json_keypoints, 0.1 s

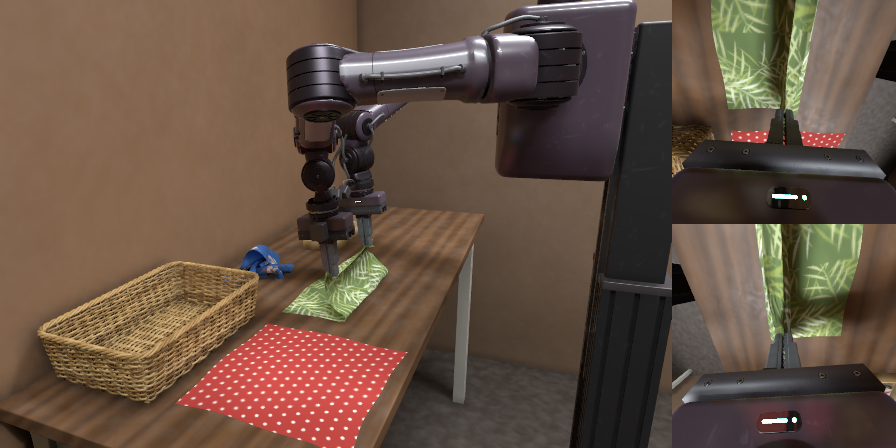R 442 -108 101, -11 1 -99, 99 -1 -11, 2. L 450 95 101, -11 0 -99, -99 1 11, 2. Base. Camera 63 976 489, 37 -88 -29, -92 -38 -3
{"right": {"points": [455.2, -108.9, 220.1, 430.8, -107.9, 102.1, 452.5, -108.1, 99.6]}, "left": {"points": [463.1, 94.3, 219.9, 438.8, 94.6, 101.8, 460.6, 94.4, 99.4]}, "base": [0.0, 0.0, 0.000]}

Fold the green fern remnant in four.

{"right": {"points": [487.5, -109.8, 207.0, 458.4, -109.8, 90.0, 482.0, -110.0, 86.5]}, "left": {"points": [493.9, 93.1, 206.9, 465.6, 93.2, 89.7, 489.3, 93.0, 86.4]}, "base": [0.1, -0.2, 0.000]}
